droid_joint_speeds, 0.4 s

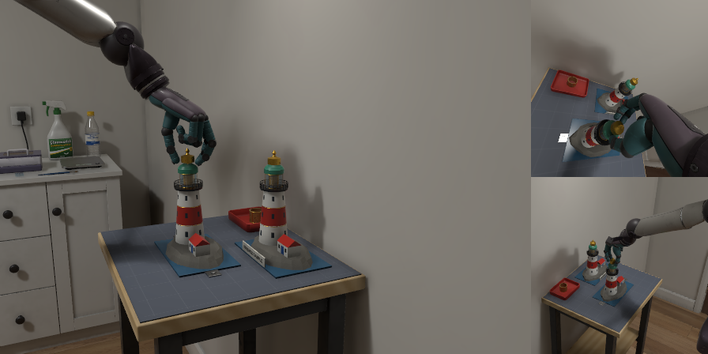R joints -28 28 -27 97 -6 24 30, 613 39 187, -2 0 -100, 95 -31 -2, 30, tips 15 24 124, 24 69 125, 6 69 125, -10 39 64, -22 39 59. Torso joints 661. Base. Camera 469 -853 346, 31 92 -22, 95 -32 1

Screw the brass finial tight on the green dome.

[1.21, 0.03, 1.18, -0.09, 0.97, 0.14, -2.32, 0.69, 0.000, 0.000, 0.000, 0.000, 0.000, 0.000, 0.000, 0.000, 0.000, 0.000, 0.002, 0.001, 0.000, 0.000, 0.000, -0.002, 0.000, 0.000, 0.000]
